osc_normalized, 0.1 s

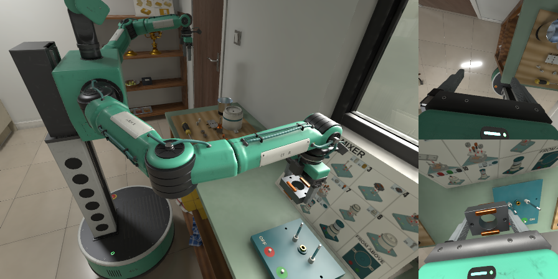R 600 -626 169, -1 1 -100, 0 -100 -1, 84. L 554 457 314, 0 0 -100, 0 -100 0, 110. Base. Camera 183 -943 647, 30 77 -57, 94 -35 3

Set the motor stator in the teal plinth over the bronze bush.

[0.001, -0.153, 0.006, 0.000, 0.000, 0.000, -0.42, 0.000, -0.002, 0.001, 0.000, 0.000, 0.000, -1.00, 0.000, 0.000, 0.000]
